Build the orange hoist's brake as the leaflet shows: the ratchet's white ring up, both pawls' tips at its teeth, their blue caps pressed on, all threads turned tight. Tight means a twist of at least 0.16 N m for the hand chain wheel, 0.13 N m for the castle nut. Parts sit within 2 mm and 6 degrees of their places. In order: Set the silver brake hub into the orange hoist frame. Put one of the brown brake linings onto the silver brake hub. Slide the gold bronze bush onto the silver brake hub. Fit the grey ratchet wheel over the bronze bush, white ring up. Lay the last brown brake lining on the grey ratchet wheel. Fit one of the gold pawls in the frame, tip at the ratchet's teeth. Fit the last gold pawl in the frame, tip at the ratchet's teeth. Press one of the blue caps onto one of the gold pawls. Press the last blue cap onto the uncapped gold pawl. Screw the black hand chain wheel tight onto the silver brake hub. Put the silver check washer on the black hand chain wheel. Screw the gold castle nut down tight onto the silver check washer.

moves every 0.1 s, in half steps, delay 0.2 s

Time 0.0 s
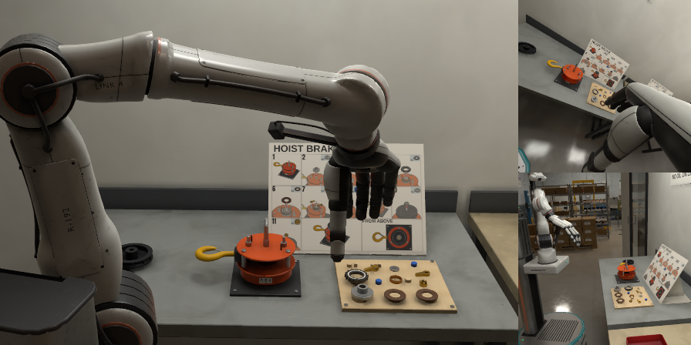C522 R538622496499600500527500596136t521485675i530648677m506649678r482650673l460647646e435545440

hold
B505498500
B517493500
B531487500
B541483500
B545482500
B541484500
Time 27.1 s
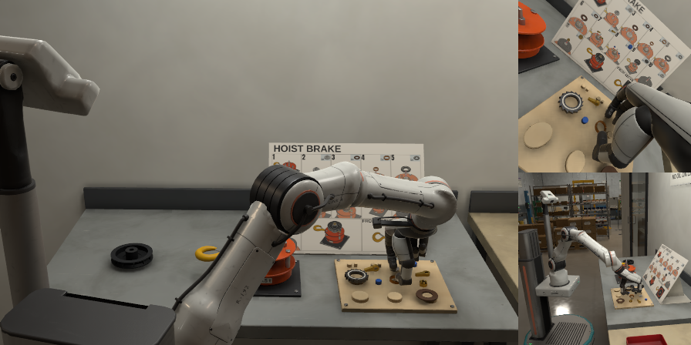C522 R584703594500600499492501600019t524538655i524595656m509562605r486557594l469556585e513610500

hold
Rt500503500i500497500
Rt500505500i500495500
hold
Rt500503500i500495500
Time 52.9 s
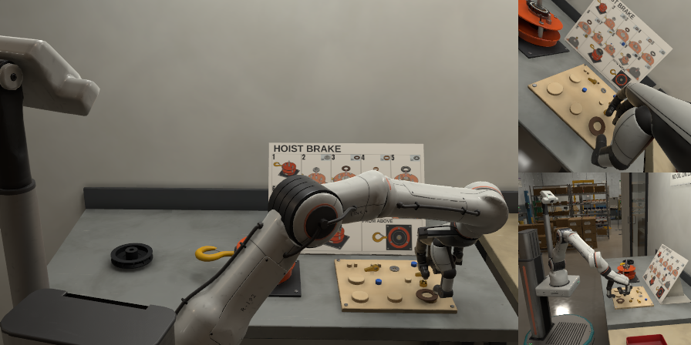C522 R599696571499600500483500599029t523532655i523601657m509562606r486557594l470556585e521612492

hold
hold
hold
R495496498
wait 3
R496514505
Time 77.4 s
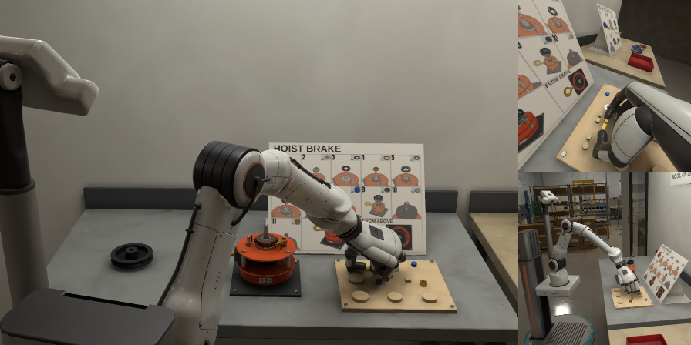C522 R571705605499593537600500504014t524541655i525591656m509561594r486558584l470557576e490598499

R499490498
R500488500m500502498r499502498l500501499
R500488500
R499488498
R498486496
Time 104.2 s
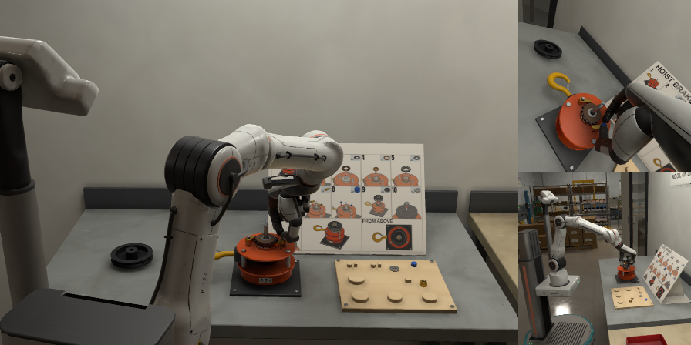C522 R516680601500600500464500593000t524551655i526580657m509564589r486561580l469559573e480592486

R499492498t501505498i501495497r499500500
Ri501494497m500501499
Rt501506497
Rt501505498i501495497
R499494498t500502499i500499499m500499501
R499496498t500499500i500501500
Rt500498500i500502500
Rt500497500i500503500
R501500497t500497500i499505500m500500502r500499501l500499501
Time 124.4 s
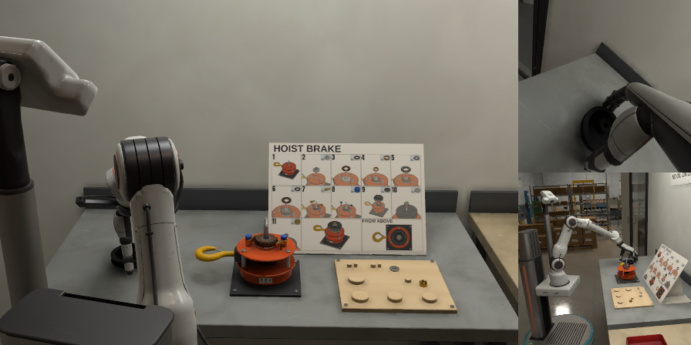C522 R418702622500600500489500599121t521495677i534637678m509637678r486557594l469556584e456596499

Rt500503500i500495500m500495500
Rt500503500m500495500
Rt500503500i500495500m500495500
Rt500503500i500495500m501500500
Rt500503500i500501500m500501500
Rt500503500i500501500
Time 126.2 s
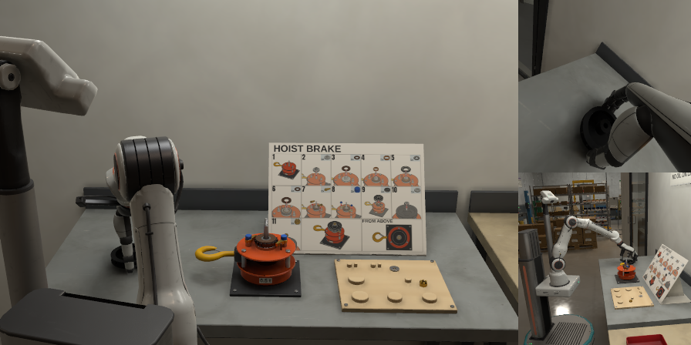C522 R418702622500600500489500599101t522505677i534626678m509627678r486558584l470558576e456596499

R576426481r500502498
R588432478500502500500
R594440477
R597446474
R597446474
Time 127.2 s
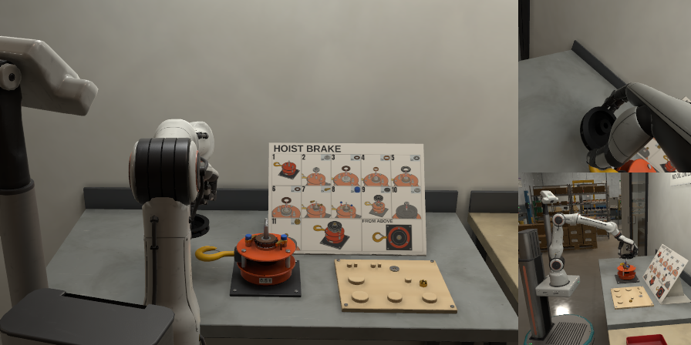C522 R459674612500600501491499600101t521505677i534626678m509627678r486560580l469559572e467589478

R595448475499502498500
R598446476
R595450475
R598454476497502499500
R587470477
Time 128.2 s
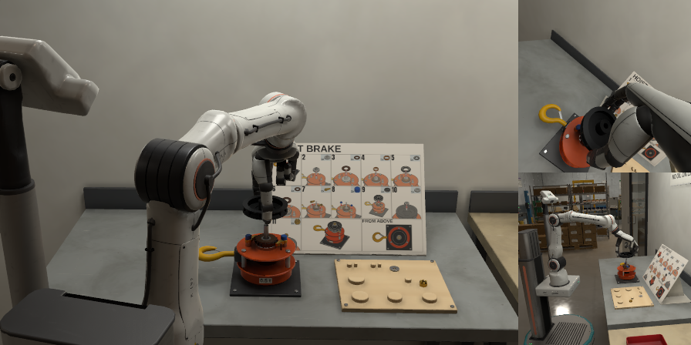C522 R505658601499600500492500600100t521505677i534626678m509627678r486560580l469559572e471589474

R499494498
hold
Rt502515501r499501499
R499494498
hold
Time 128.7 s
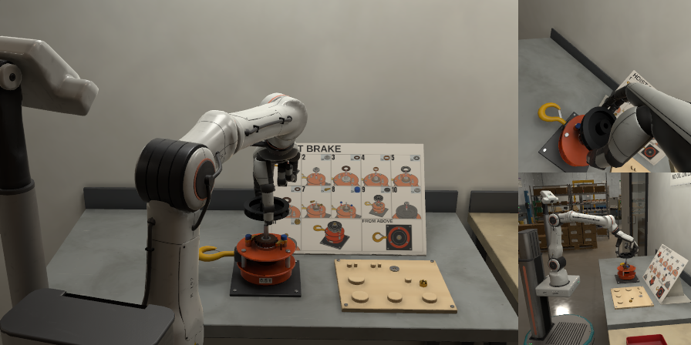C522 R505658601500600500492500600100t521505677i534626678m509627678r486560580l469559572e471589474

hold
hold
R501498497
R499506498
R499518498t499515500r500501500
R502526499
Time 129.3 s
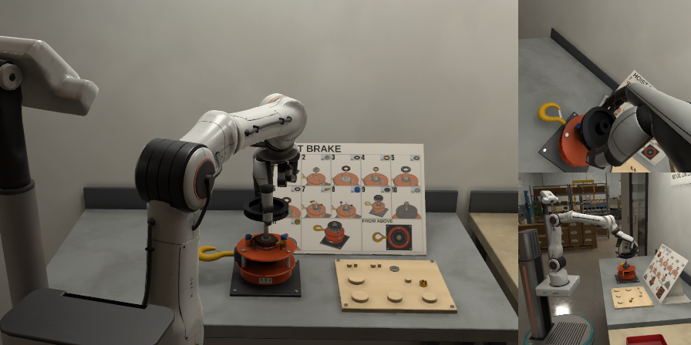C522 R505659601500600500492500600101t523505677i534626678m509627678r485561579l469560572e471589474

R501522497
R501516497
R499512498
R499512498
R501510497
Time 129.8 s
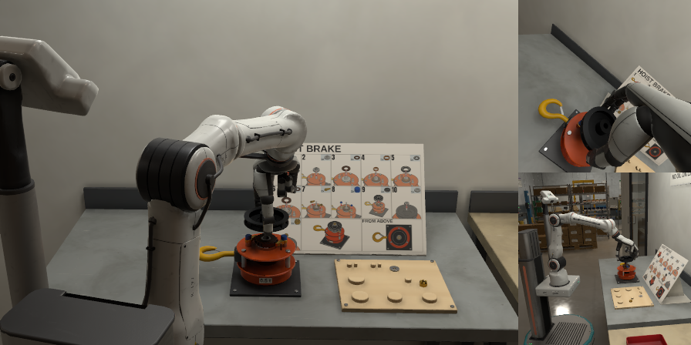C522 R505666601500600500492500600101t522505677i534626678m509627678r486561579l469560572e471589475

R501510497
R501510497
R501510497502504499500
R501504497502516499500
R499496498500530500500
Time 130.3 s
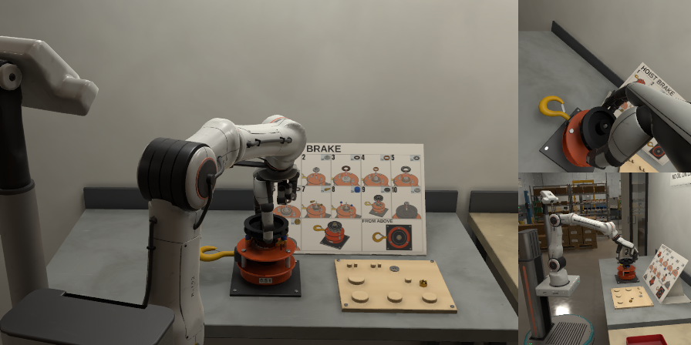C522 R505671601500600500492500600101t522505677i534626678m509627678r486561579l469560572e472589475

R501496497500538500500
R501496497502538499500
R501496497502536499500
R502496499499534498500
R502496499499522498500
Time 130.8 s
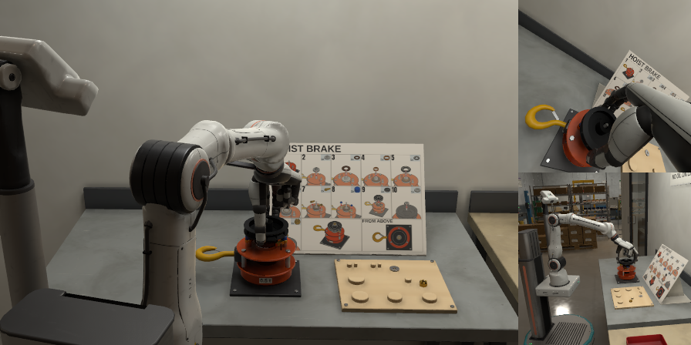C522 R505671601499600500522500597100t522505677i534626678m509627678r486561579l469560572e469588472

hold
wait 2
R501500497t500508500i500496500m500497500
Rt499500500i500499500m500499500
Rt500499500i500501500m500501500
Rt500499500i500502500m500502500
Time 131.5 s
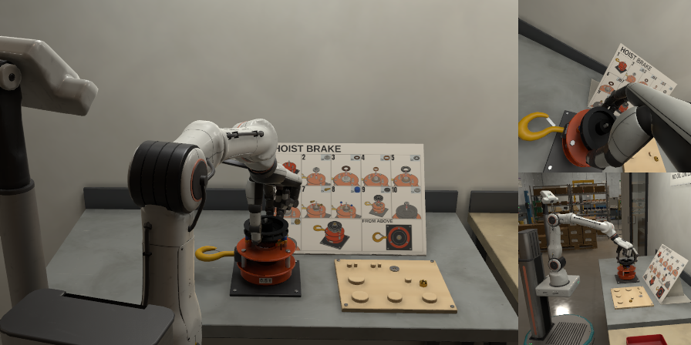C522 R505671601500600500535500594102t522503677i534626678m509627678r486561579l469560572e469588471

Rt500498500i500502500m500502500
Rt500498500i500503500m500503500
Rt499494500i500508500m500507500r500498505l501498504
Rt499496500l500498504
Rt499498500i499504500r500498509l501497508
Rr500498507l500499505
Rr500500505l500500504
Rr500500503l501500502
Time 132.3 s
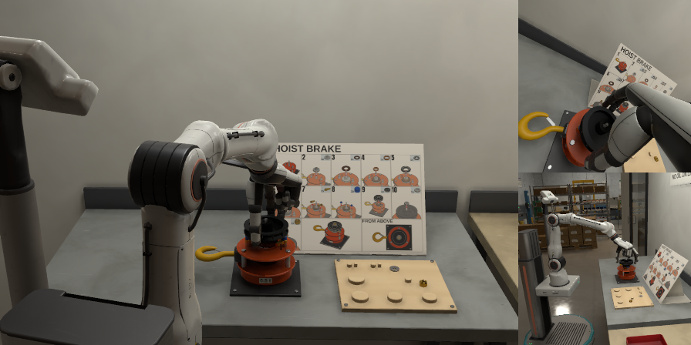C522 R505671601500600500535500594118t521497677i534636678m509635678r486559586l469557577e469588471

Rr500500503l501500502
Rl501500502
Rr500499502l500500502
R500486500
R501466502l501499501
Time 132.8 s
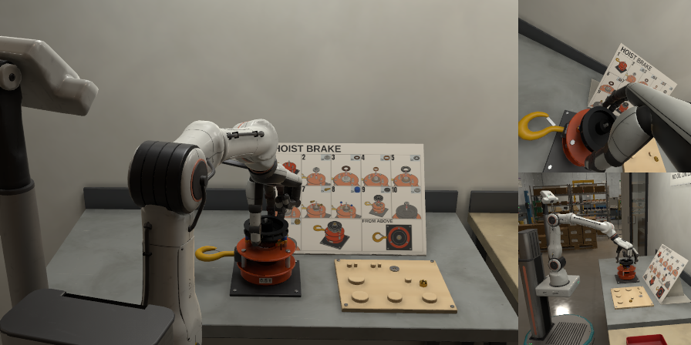C522 R505671601500600500535500594118t521497677i533636678m509635678r486558593l470556583e469588471

R505460513
R512476532
R517502541
R515522533
R492524527
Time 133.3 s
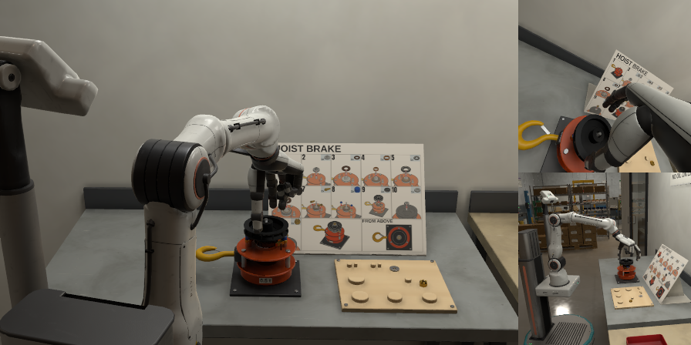C522 R507665606500600500535500594117t521497677i533636678m509635678r486557594l470555584e470589474

R457520534
R454518554t503508501
R487518575t504509502
R532516574t505510502
R571516553t502512502
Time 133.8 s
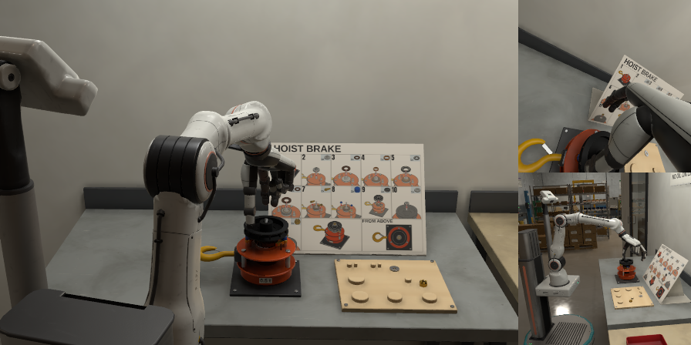C522 R501668618499600497535503594124t519491675i533636678m509635678r486557594l470555584e472590485

R591514513t497514502
R590514469t492513502
R562512433t492509501
R526512412t494506501
R481512417
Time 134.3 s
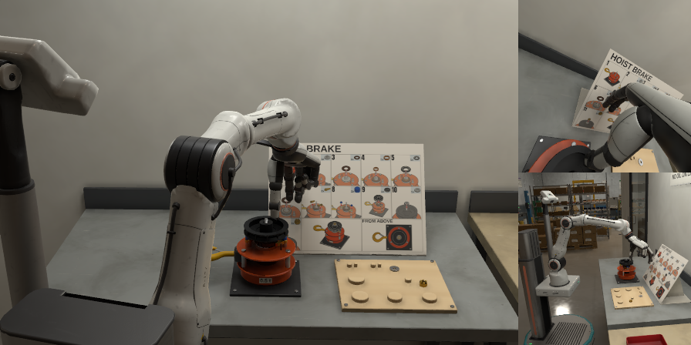C522 R519668622498600497536504593115t525499677i533636678m509635678r486557594l470555584e478595496

R445508434t493502500
R421506467t493499499
R414502509t495494499
R431502550t498492499
R464502578t502492499
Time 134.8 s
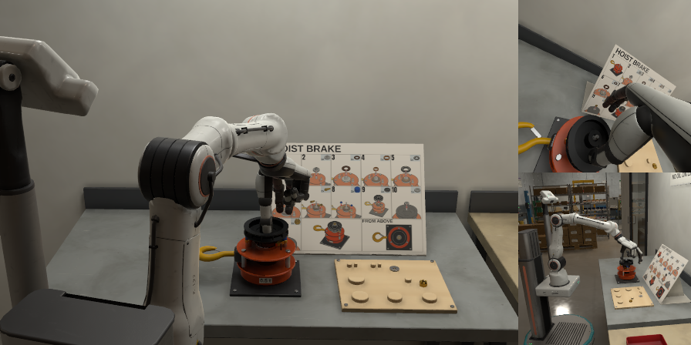C522 R508670608500600500536500593108t517506677i533636678m509635678r486557594l470555584e471589478

R506500580t504493499
R548498570t506495500
R577498539t507498500
R587498497t507502501
R576496455t505505501
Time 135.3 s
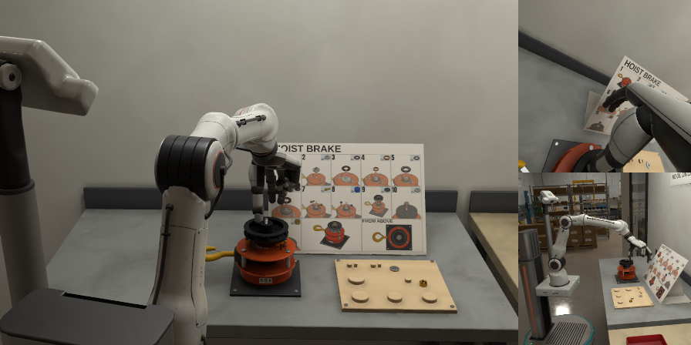C522 R508671627501600498535501594122t517492675i533636678m509635678r486557594l470555584e474593494

R550496424t502506501
R507498415t499507501
R464500419t496505501
R434500447t495503501
R417502485t493498500
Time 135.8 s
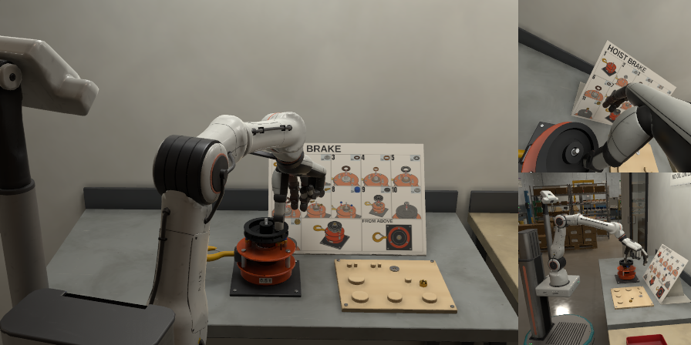C522 R519670612500600501536499593115t527500677i533636678m509635678r486557594l470555584e475591486

R420504524t493494499
R441502560t497492499
R477502580t501490498
R518500581t504492499
R557498560t505495499
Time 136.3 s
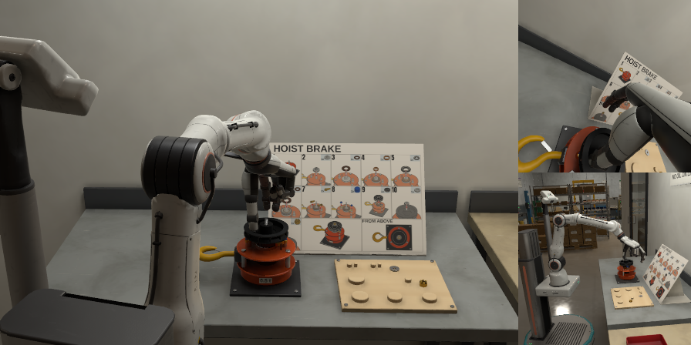C522 R502671616501600500535500594114t516501677i533636678m509635678r486557594l470555584e471590482

R584498526t506500500
R585498485t505502501
R570498445t502505501
R535496421t500506501
R494496411t498506501
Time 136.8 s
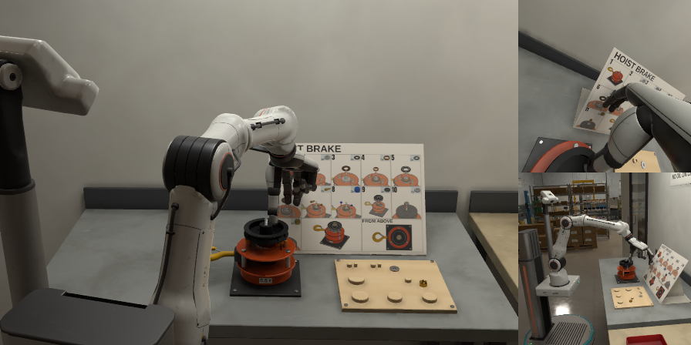C522 R518671624500600499535501594123t524492676i533636678m509635678r486557594l470555584e477594495

R455498431t495503500
R429500467t494499500
R435502491t493495499
R465500498t496494499
Rt499493499
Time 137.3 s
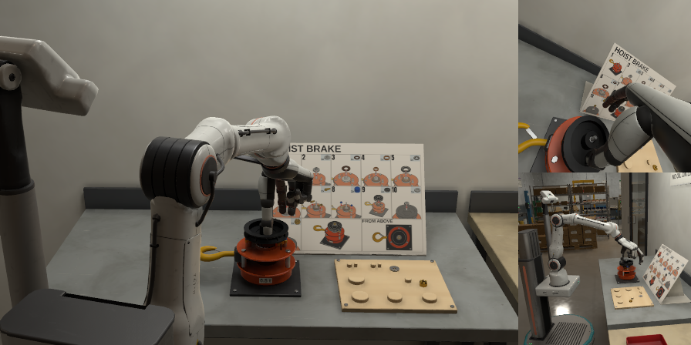C522 R510671608501600501536499593112t521503677i533636678m509635678r486557594l470555584e472589478

Rt501491499
R498500496t502490499
R497490495t502488498
R495476491t503487498
R491470478t504485498
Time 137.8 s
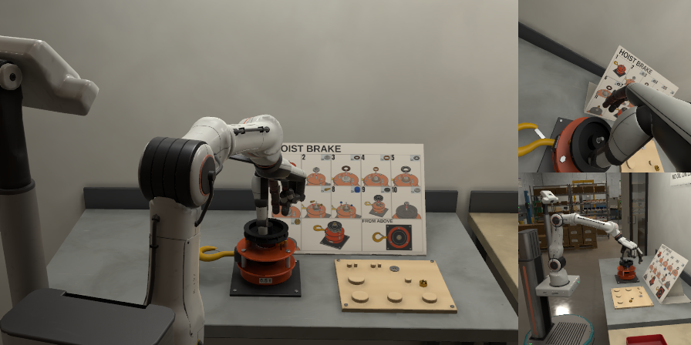C522 R508671608501600500535500594111t518504677i533636678m509635678r486557594l470555584e471589478

R484486457t503485498
R483512455
R491530475t500503500
R496534493t499507501
R499518498t499507501
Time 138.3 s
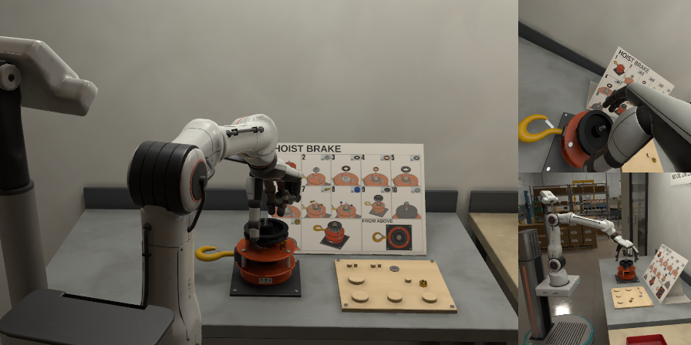C522 R505669601501600501535499594125t522489675i533636678m509636678r486557594l470555584e469588471

hold
hold
Rt500506500i500494500m500495500
hold
Rt500505500i500494500m500495500
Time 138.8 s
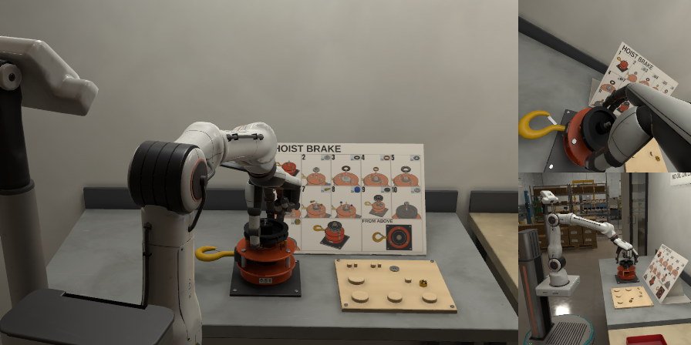C522 R505673601500600500535500594117t521497677i533636678m509635678r486557594l470555584e469588471

Rt500505500i500494500m500495500
Rt500505500i500494500m500495500
Rt500501500i500499500m500499500
Rt500506501i500497501m500498500r500500499l500500499
Rt500513501i500493501m500495500r500500496l500500496
Rt501518500i500491500m500492499l501500496
Rr500500496l501501496
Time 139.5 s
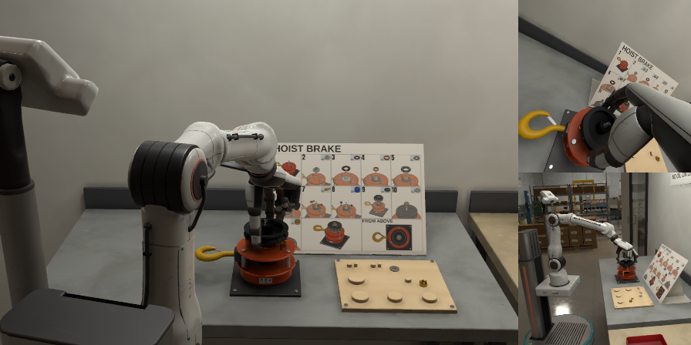C522 R505673601500600500535500594102t521505677i534628678m509628678r486557593l470555584e469588471

R502500499500508500500i499491500m500492499r500500496l501501496
R502498499500524500500m500492500r500500496
R502498499500534500500r500501496l500501497
R501498497500538500500r500501496l500501497
R501498497500540500500
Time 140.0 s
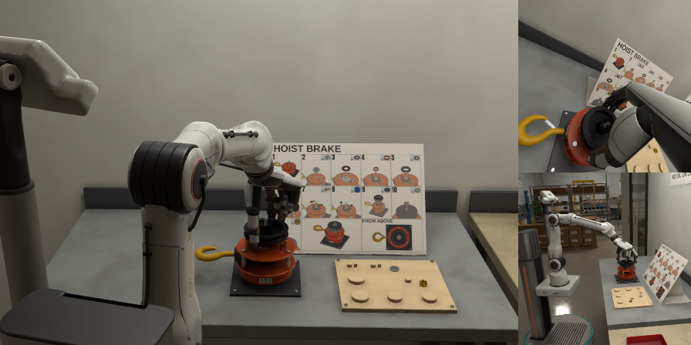C522 R505673601500600500546500589100t521506677i534627678m509628678r486556586l470557577e469588471

R502498499500538500500r500501497l500501497
R502498499500530500500
R502498499499516498500t504517500r499502498l500501498
Rt508517501r499502498l500501499
R503498496t510517501m498491499
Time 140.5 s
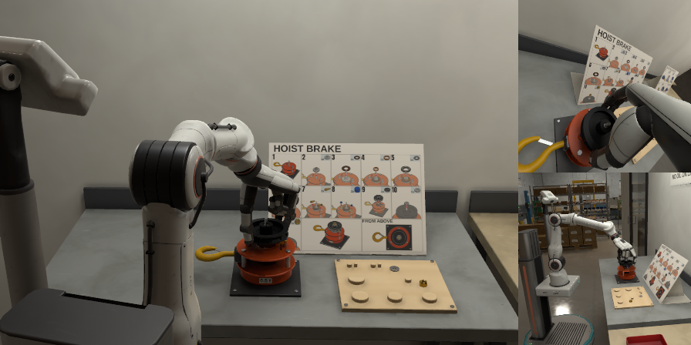C522 R505673601500600501570500571100t516506676i535626678m510628678r486558581l469558573e468588473

Rt511517501i497492500r500502499
R503498496501512502500
R503498496501524502500
R501498497500534500500t512517501m499493500
R498498501498536501500
